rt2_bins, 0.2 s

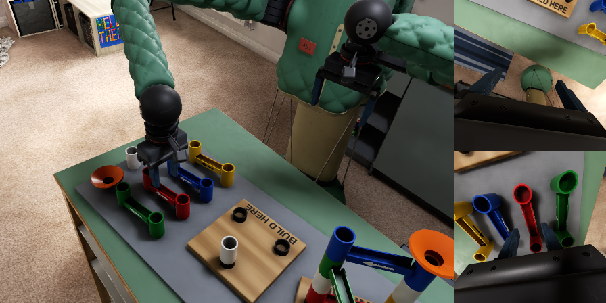R 856 -35 102, 0 0 -100, 100 -10 0, 46. L 556 238 277, 0 0 -100, 0 -100 0, 110. Camera 1280 435 742, -62 -43 -66, -61 79 6

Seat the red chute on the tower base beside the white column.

0 128 128 107 128 128 128 149 128 128 128 128 128 128 0
